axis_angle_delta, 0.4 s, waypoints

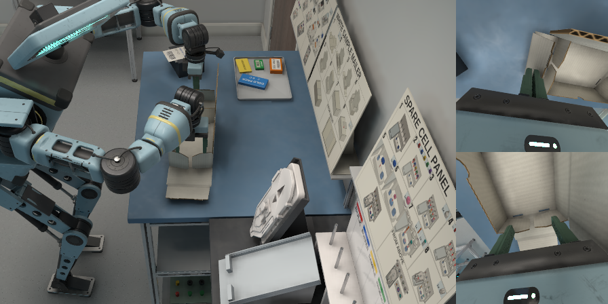R 551 -100 88, 1 1 -100, 100 3 1, 76. L 545 180 116, 1 -3 -100, 1 -100 3, 3. Base. Camera 680 -1309 1318, -1 70 -72, 100 4 3

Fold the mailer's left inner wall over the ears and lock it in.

right position: 0.0 0.0 -1.3; rotation: 0.10 0.99 0.07 0.7; gripper: 7.7
left position: 0.1 -3.1 -2.1; rotation: -1.00 0.00 0.01 16.8; gripper: 6.4
base: 0.0 0.0 0.0
